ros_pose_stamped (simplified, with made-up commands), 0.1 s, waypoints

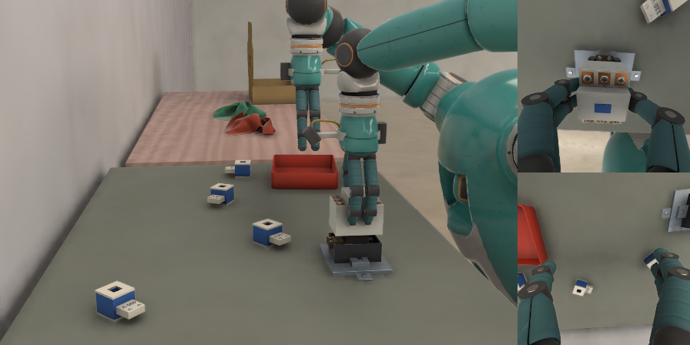R 439 10 1008, 0 0 -100, 0 100 0, 126, tips 0 -75 146, 12 74 147, -12 74 147. L 381 236 937, 0 1 -100, 5 -100 -1, 47, tips 0 32 145, 12 -32 146, -12 -32 146. Base. Camera 543 1149 1237, -1 -97 -26, -100 2 -1
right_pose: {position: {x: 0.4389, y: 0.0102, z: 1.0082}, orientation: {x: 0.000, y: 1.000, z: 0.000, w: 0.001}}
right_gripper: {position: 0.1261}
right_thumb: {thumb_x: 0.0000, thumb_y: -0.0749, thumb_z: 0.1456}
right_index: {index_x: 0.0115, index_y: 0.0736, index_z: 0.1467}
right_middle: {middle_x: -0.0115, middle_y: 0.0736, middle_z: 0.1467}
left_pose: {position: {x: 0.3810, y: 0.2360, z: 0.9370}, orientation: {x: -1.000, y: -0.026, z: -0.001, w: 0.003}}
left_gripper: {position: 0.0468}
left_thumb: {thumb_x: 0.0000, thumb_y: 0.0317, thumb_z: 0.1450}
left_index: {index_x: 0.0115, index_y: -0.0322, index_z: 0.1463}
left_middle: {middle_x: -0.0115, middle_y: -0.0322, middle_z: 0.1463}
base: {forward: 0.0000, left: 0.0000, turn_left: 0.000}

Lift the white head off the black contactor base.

right_pose: {position: {x: 0.4392, y: 0.0103, z: 1.0079}, orientation: {x: 0.000, y: 1.000, z: 0.001, w: 0.000}}
left_pose: {position: {x: 0.3813, y: 0.2364, z: 0.9562}, orientation: {x: -1.000, y: -0.027, z: 0.000, w: 0.004}}
left_gripper: {position: 0.0321}
left_thumb: {thumb_x: 0.0000, thumb_y: 0.0000, thumb_z: 0.1322}
left_index: {index_x: 0.0115, index_y: -0.0058, index_z: 0.1383}
left_middle: {middle_x: -0.0115, middle_y: -0.0058, middle_z: 0.1383}
base: {forward: 0.0005, left: -0.0006, turn_left: 0.000}
